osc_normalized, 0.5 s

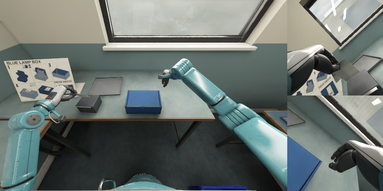R 635 -137 173, 10 7 -99, 100 -1 10, 12, tips 15 33 124, 21 60 126, 4 61 126. L 521 393 195, 69 -5 -72, -72 5 -69, 0, tips 15 -42 124, 21 -52 125, 4 -53 125. Base. Head 0 46. Camera 137 0 578, 69 0 -72, 0 -100 0

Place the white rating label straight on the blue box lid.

[0.000, 0.000, 0.000, 0.000, 0.000, 0.000, 0.74, 0.000, 0.000, 0.000, 0.000, 0.000, 0.000, 0.000, 0.000, 0.000, 0.000, 0.000, 0.050, 0.000, 0.000, 0.000, 1.00, 0.000, 0.000, 0.000, 0.000, 0.000, 0.000, 0.000, 0.000, 0.000, 0.000, 0.000, 0.000, 0.000, 0.000]
